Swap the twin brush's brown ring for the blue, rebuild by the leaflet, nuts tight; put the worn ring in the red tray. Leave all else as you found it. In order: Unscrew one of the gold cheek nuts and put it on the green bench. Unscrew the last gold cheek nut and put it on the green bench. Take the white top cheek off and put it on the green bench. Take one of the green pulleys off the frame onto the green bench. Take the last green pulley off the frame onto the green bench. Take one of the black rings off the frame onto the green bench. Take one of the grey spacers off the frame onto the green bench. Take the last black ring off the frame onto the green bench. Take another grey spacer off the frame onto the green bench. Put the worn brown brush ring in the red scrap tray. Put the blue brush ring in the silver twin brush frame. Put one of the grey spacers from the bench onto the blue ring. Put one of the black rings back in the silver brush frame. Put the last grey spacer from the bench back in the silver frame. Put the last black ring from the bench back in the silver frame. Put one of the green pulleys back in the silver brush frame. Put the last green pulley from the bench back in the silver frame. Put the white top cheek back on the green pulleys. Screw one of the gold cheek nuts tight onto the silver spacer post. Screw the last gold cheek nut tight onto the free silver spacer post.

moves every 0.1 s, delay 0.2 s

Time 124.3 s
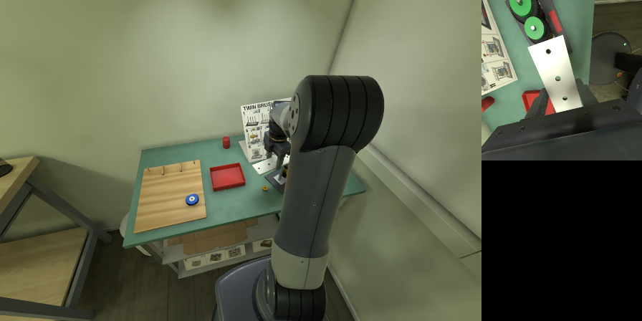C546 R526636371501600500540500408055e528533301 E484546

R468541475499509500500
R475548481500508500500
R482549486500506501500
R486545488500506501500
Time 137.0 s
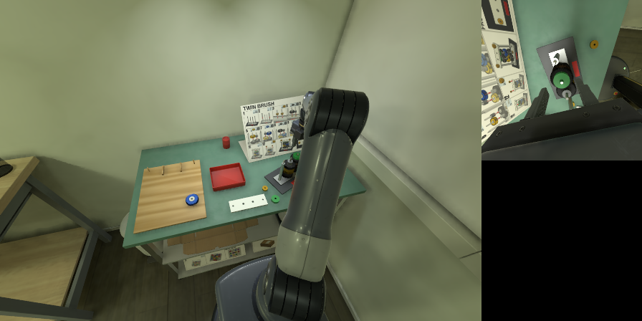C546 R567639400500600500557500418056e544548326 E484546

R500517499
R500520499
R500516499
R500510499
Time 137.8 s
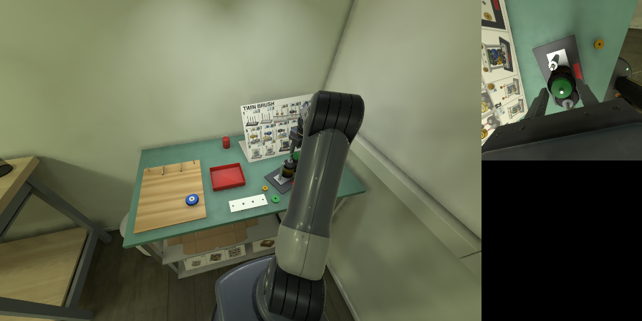C546 R567649400500600500557500418056e545551329 E484546

R500500499
hold
hold
hold
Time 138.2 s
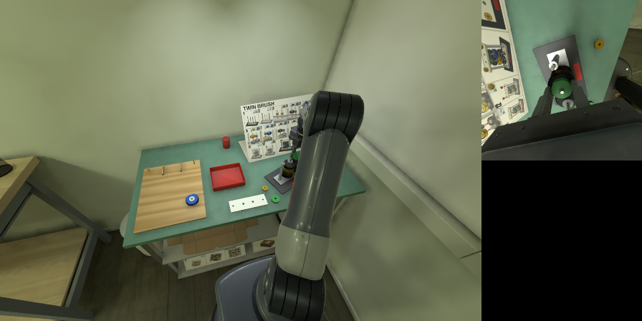C546 R567649400500600500557500418037e545551329 E484546

R500500499500500500492
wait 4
R500493499
R500486499
R500478499
R501475499
R506475498
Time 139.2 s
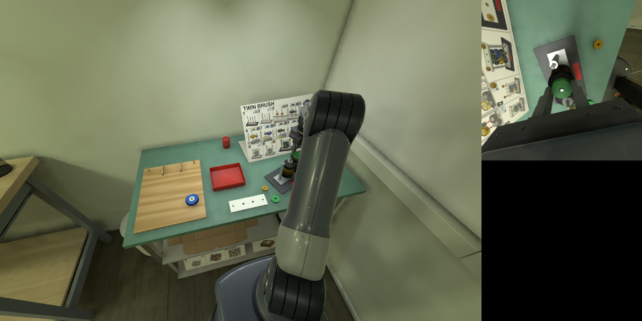C546 R567645400500600500557500418037e544549327 E484546

R514478495
R527486490
R540494487
R551498483
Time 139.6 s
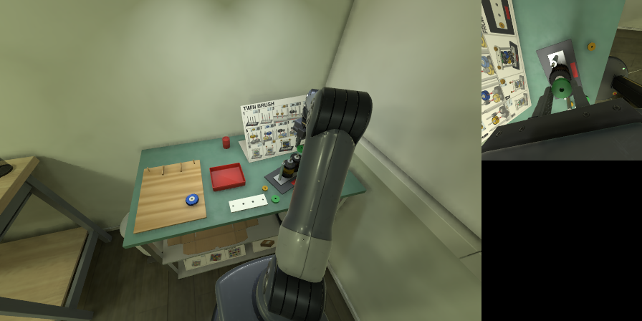C546 R571635399500600500557500418037e546547324 E484546

R556501481
R553507482500500500500
R545515485
R529531490
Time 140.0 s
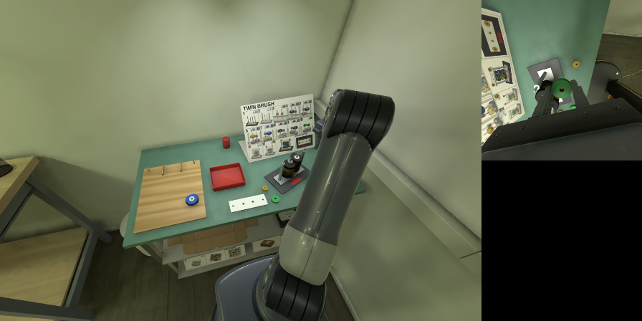C546 R593635392500600500557500418037e557549322 E484546

R516547494
R506555497
R501555498
R499550499
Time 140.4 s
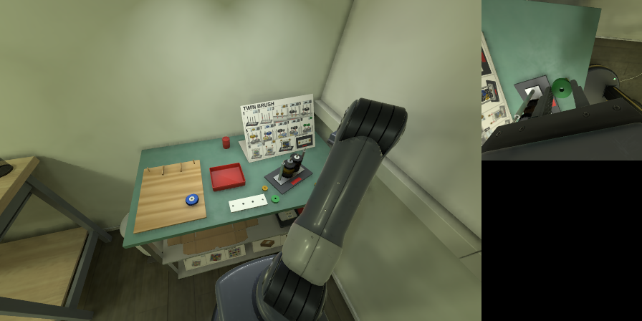C546 R606650387500600500558500418037e565555325 E484546

R499543499
R499534499
R499529499
R499520500
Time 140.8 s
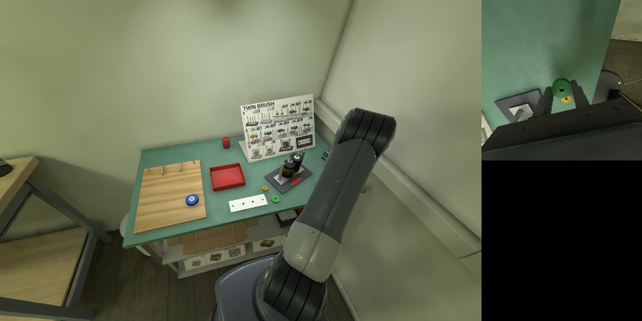C546 R605672388500600500557500418037e568565332 E484546

R499512499
R500504499
hold
hold
